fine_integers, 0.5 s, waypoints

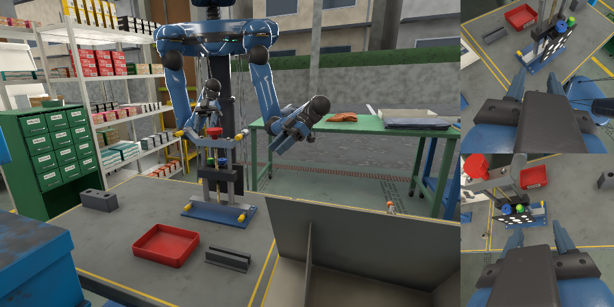R 427 -23 1016, 72 -12 -68, -25 -97 -9, 60. L 557 255 961, 30 -73 -62, -93 -36 -3, 44. Base. Camera 1414 147 1231, -95 -6 -31, -5 100 -4
42723,-2302,101635,28381,-4119,12427,5960,55726,25454,96110,20219,-14111,10125,4418,0,0,0

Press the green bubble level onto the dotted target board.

done
